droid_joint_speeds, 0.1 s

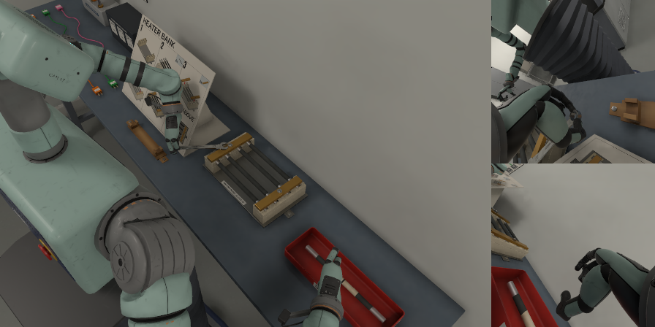R joints -35 42 13 114 -59 28 87, 319 -395 144, 62 25 -74, 69 27 67, 28, tips 13 11 90, 13 67 92, 5 36 63. L joints 55 56 -81 86 142 -76 -92, 367 203 58, 4 -11 -99, 70 71 -5, 7, tips 15 -25 91, 16 -51 93, 6 -38 53. Torso joints 391. Base. Camera -108 -540 1011, 46 44 -77, 68 -74 -1

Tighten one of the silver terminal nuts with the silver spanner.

[0.00, 0.00, 0.00, 0.00, 0.00, 0.00, 0.00, 0.65, 0.000, 0.000, 0.000, 0.000, 0.000, 0.000, 0.000, 0.000, 0.000, -0.03, 0.06, 0.00, 0.08, -0.03, 0.03, -0.01, 1.00, 0.000, 0.000, 0.000, 0.000, 0.000, 0.000, 0.000, 0.000, 0.000, 0.000, 0.000, 0.000, 0.00]
